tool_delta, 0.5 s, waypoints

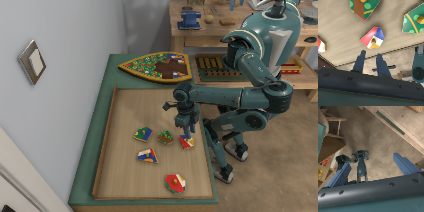R 494 511 1410, 0 100 0, 69 0 72, 110. L 133 718 555, 22 96 -16, 60 0 80, 28. Base. Camera 801, 0 71 71, 100 0 0

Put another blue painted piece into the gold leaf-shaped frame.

R500500500 L523502540500500500472 B500500500
